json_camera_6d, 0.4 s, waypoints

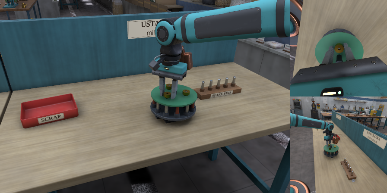R 83 -10 814, -1 88 48, -88 -24 42, 33. Base. Camera 1294, 0 -88 -48
{"arm": {"position": [0.083, -0.010, 0.814], "rotation": [-0.480, 0.418, -0.771, -0.877, -0.235, 0.419], "gripper": 0.033}, "base": [0.000, 0.000, 0.000]}

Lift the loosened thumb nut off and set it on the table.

{"arm": {"position": [0.082, -0.010, 0.814], "rotation": [-1.000, -0.005, 0.001, 0.003, -0.480, 0.877], "gripper": 0.033}, "base": [0.000, 0.000, 0.000]}
